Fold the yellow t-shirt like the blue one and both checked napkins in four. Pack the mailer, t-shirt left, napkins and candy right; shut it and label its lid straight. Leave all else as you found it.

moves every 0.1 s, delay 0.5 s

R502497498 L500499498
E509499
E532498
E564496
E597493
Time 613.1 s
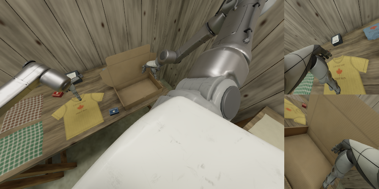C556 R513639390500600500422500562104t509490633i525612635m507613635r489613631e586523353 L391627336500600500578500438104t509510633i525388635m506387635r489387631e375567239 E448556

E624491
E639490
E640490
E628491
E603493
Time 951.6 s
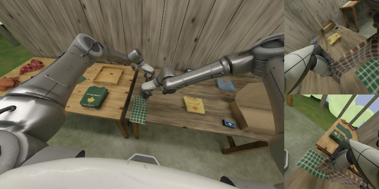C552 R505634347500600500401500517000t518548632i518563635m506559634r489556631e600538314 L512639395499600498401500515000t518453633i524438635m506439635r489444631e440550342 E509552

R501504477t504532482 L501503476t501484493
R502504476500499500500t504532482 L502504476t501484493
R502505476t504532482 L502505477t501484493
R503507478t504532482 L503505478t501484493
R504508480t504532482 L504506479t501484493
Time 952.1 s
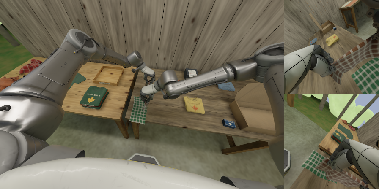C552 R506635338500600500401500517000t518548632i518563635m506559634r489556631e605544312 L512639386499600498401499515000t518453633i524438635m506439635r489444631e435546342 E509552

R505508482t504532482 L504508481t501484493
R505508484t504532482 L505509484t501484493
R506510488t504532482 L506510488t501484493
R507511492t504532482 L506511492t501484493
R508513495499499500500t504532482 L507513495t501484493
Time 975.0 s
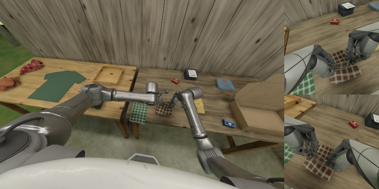C552 R556664350461588471514536592000t517543634i526555636m507556635r489551632e581639256 L537664353529587461485464408000t518455633i525440634m507441634r488444631e431601327 E509552

R500506508496501500500t502518493 L499507508496500501500t501487495
R500507507496500500500t502518493 L500506507496500501500t501487495
R500507506497500500500t502518493 L500506506497500501500t501487495
R500506505497500500500t502518493 L500506506497500500500t501487495
R500506505497500500500t502517493 L500507505497500500500t501487495
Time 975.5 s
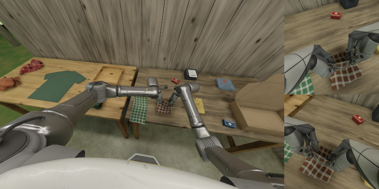C552 R557669357459582461513548587000t517543634i526555636m507556635r489551632e581634267 L537669360527582450486452413000t518455633i525440634m507441634r488444631e437598328 E509552

R500506504497500500500t502518493 L499506504498500501500t501487495
R500505503498500501500t502517493 L499505503498500501500t501487495
R500505502498500500500t502517493 L500505502498500500500t501487495
R500503501499500500500t502517493 L500503501499500500500t501487495
Rt502518493 Lt501487495
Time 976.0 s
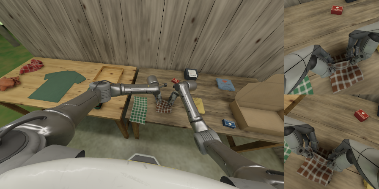C552 R557672360458579455513555583000t517543634i526555636m507556635r489551632e580631274 L538672364526579444487445417000t518455633i525440634m507441634r488444631e443597329 E509552

Rt502518493 Lt501487495
Rt502518493 Lt501487495
Rt502518493 Lt501487495
R500498502t502518493 Lt501487495
R500498505t502518493 L499499500t501487495
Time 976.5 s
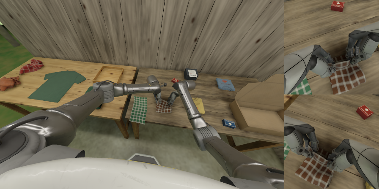C552 R557675362458577451512558581000t517543634i526555636m507555635r489551632e579629277 L538675365525577441487442419000t518455633i525440634m507441634r488444631e447598328 E509552

R500498506t502518493 Lt501487495
R500498505t502517494m499494498 Lt501488496
R500498502t501513496i497493497m499497499r500502500 L499499499t501490496i499507498
R500497501501500499500t500505499i498499499m500500499r500506500 L499499499501500500500t500490496i499506498m500503499
R500497500502500499500t499496500i499507500m500507500r500511500 L499498500t500494498i499504499m500502500r500499500
R499498500502500500500t500499500i499502499m500503500r500505500 L499498500501500500500t499501500i499500500m500499500r500495500
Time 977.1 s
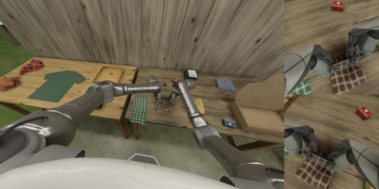C552 R558675364458577452512558581000t517543634i526555636m507556635r489551632e579628279 L538675366525577441487443419000t518455633i525440634m507441634r488444631e447598328 E509552

R499498499502500500500t499495500i500504499m500505500r500505500 L499498500502500500500t498509501i500495500m500494500r500491500
R499498499502501500500t500497501i500502500m500502500 L499499499502500499500t499507502i500497501m500497501r500495500
R500498499502501499500t499495500i500505500m500505500r500506500 L499499500502500499500t499508501i500495501m500495501r500495500e501497502
R500498500502500499500t500498500i500502500m500502500r500503500 L500498500502500500500t499503500m500498500e502497501
R500498500502500500500t499496500i500504500m500505500r500505500 L500498500502500500500t499505500i500495500m500495500r500495500e502499500
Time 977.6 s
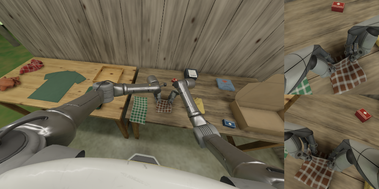C552 R558674365458578453513556582001t517542634i525559636m506559635r488559632e579627280 L538675366525577442487443419000t518455633i525440635m507440635r488443631e447598328 E509552

R499498500503500500500t500498500i500502500m500502500r500501500 L500499500503500499500t500501500i500499500m500499500r500499500
R500498501505500499500t499495500i500504500m500504500r500504500 L499498503505500499500t499503500i500497500m500497500r500497500
R500498503507500499500t500498500i500502500m500501500r500501500 L500498504507500499500t500501500i500499500m500499500r500499500
R500498505508500499500t499496500i500504500m500504500r500504500 L501498506507500499500t499504500i500496500m500496500r500496500
R501498507508500499500t500499500i500502500m500502500r500502500 L501498508507500499500t500501500i500499500m500499500r500499500
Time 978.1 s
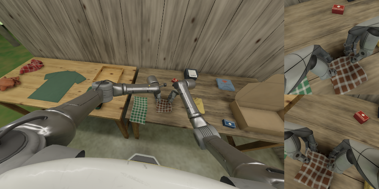C552 R558674366459580456513553584010t516537634i525564635m506564635r488565632e579628278 L538675367526579445487446417014t516464634i525434636m507434635r488434631e446597329 E509552

R501498508507500499500t499497500i500503500m500504500r500504500 L500498510508499499500t500503500i500497500m500497500r500497500
R502498509507500499500m500502500r500501500 L500499510508500498500t500501500i500499500m500499500r500499500
R501498509508500499500t500497500i500503500m500503500r500502500 L501499510507500498500t500502500i500498500m500498500r500498500
R501498508508500498500m500501500 L500498510507500499500
R501498507507500498500t500498500i500502500m500502500r500502500 L500498509508500499500t500502500i500498500m500498500r500498500
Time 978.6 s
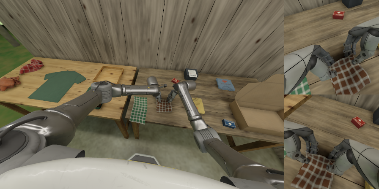C552 R559674368460585465514543589021t516532634i525569635m506569635r488570632e580630276 L538675370527584453486456412022t515469634i525430636m507430635r488430631e444598329 E509552

R501497506507500499500t500498500r500502500 L500498508508500499500i500499500
R501496505506500500500t500498500i500502500m500502500r500502500 L500496506506500499500t500502500i500498500m500498500r500498500
R502493504505501499500t500498500 L499493505504500499500i500499500
R502489504504501499500t500498500i500502500m500502500r500502500 L497489506504499499500t500502500i500498500m500498500r500498500
R502487504504500500500 L496486506504499499500
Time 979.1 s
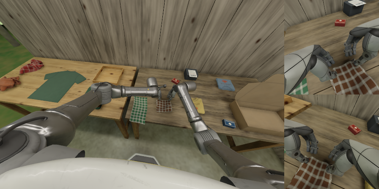C552 R560673374462590477515530594027t515529634i525573635m506572635r488573632e580631274 L539675377529589466485469406027t515471634i525428636m507428635r488427631e444599328 E509552

R502485503504500500500t500498500i500502500m500502500r500502500 L496484505504500499500t500502500i500498500m500498500r500498500e494492505
R502484502504500499500i500501500 L496483504504500499500t500502500
R501490501 L497489502
R500496500 L499495500
hold
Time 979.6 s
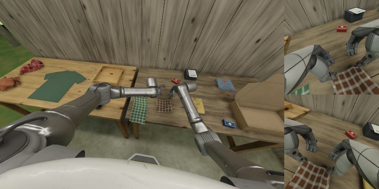C552 R561670378463592486516521596033t515526634i525575635m506575635r488576632e580631273 L538671381530592475485478403032t515473634i525425636m507425635r488424631e442600327 E509552

hold
R495496495502500500500t500499500i500501500m500501500r500501500 L494497495502500500500t500501500i500499500m500499500r500499500
R489494492504500499500t500498500i500502500m500502500r500502500 L488494492504500499500
R484493489504500499500t500497500i500502500m500502500r500502500 L484492489504501499500t500503500i500497500m499498500r500498500
R483493488504500499500t500498500 L483492489504501499500t500501500i500499500m499499500
R483493488505500499500t500498500i500502500m500502500r500502500e501505489 L483493489505500500500t500503500i500498500m500498500r500497500
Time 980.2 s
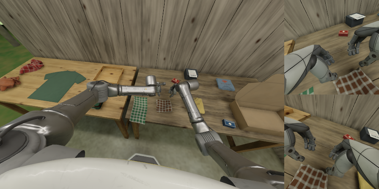C552 R562665379464593490516517597036t514525634i525577635m506577635r488577632e581631273 L537666383531593479485483403035t514475634i525424636m507423635r488423631e439597329 E509552

R483493488505500499500e508504488 L482494487505500500500t500501500r500499500
R482493486506500499500t500498500i500502500m500502500r500502500e503505487 L482493485506500499500t500503500i500497500m500497500r500498500
R481494484506499500500 L480493485506500499500t500501500i500499500m500499500r500499500
R479493483506499500500t500497500i500502500m500502500r500502500 L479493484506500499500t500503500i500497500m500497500r500497500
R479494483506500499500t500498500e495507483 L479494482506500499500t500501500i500499500m500499500r500499500
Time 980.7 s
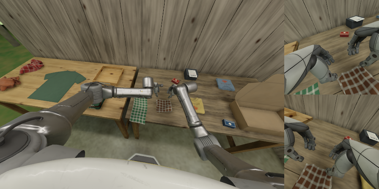C552 R557663376465594495516511598040t514523634i525579635m506579635r488579632e579635268 L532663380532593484484489402039t514477634i525421636m506422636r488421631e430599327 E509552

R478496481507500498500t500497500i500503500m500503500r500503500e496507482 L479495481507501499500t500503500i500497500m500497500r500497500
R478496480507500499500t500499500i500502500m500501500r500502500e498507481 L478495480507501499500t500501500i500499500m500499500r500499500
R478496479507500499500t500498500i500503500m500502500r500503500e500506480 L478496478508500499500t499503500i500497500m500497500r500497500
R478497478508500499500i500501500r500501500e505504480 L477497477508500499500t500501500i500499500m500499500r500499500
R477498476508499499500t500497500i500502500m500503500r500502500e499505477 L478499476508500499500t499503500i500497500m500497500r501497500
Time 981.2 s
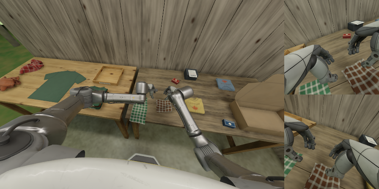C552 R547660369467594506516500599045t514520634i525581635m506582635r488582632e578639258 L521660373533594495485500401045t514479634i525419636m506419636r488418631e416603322 E509552

R477499474509499499500t500498500i500501500m500501500e491507473 L477500475509500500500t500501500i500499500m500499500r501499500
R476501472510500498500t500497500i500503500m500503500r501503500e495506470 L476501471510500499500t499503500i500497500m500497500r500497500e475510472
R474503468512500498500t500499500i500501500m500501500r501501500e494506465 L475503468511500498500t500501500i500499500m500499500r500499500e474511467
R473504465513500498500t500497500i500503500m500503500r500503500e493505461 L474505465513500498500t499503500i500497500m500497500r500497500e474512461
R472505462513500498500t500499500i500501500m500501500r500501500e491503459 L474506461513500499500t500502500i500499500m500499500r500499500
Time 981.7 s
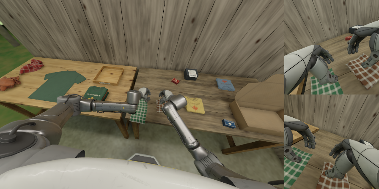C552 R535658359470594519516485598051t513517634i525585635m506585635r488586632e578642247 L510658363535593509484515402051t513483634i525415636m507415636r488415631e402607312 E509552

R472507460512500498500t500497500i500503500m500503500r500503500e492501458 L474508459513500499500t499503500i500497500m500497500r500497500
R473509460513500498500t500499500i500501500m500501500r500501500e492499459 L474509459513500498500t500501500i500499500m500499500r500499500
R475510461513500498500t499497500i500503500m500503500r500503500e496497464 L475511461513500498500t500503500i500497500m500497500r500497500
R476511463513499498500t500499500i500501500m500501500r500501500e497496468 L478512464513500499500t500502500i500499500m500499500r500499500
R480512468513499499500t499497500i500503500m500503500r500503500e497496472 L481512468513500499500t499503500i500497500m500497500r500497500
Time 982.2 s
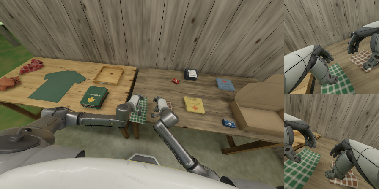C552 R522658344474589538515465593057t513514634i525587635m507588635r489588632e574646228 L496658348537589527485535407057t513485634i525413636m507412636r489412631e388613295 E509552

R484513473512500499500t500499500i500501500m500501500r500501500e502496482 L484512472513500498500i500499500m500499500r500498500
R488514479512500498500t499497500i500503500m500503500r500503500 L489513478512501498500t500503500i500497500m500497500r500497500
R493515485512499498500t500498500i500501500m500501500r500501500 L493515484511501499500
R497518489510499499500t500497500i500503500m500503500r500503500 L496518488510500499500t500502500i500497500m500498500r500498500
R499521492509500499500i500501500m500501500r500501500 L497520491509500498500t500502500m500498500r500498500
